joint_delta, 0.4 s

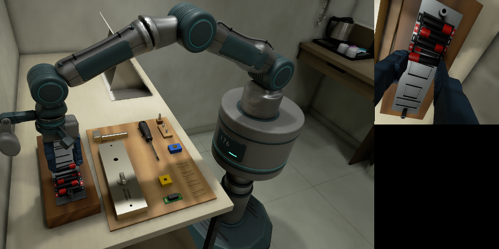R joints 8 59 53 -1 62 89, 780 -112 94, 9 -3 -100, 99 -11 10, 48. Torso joints 164. Base. Camera 881 483 658, -56 -58 -59, -77 63 11

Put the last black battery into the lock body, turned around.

R499509502501485552490 B500500500
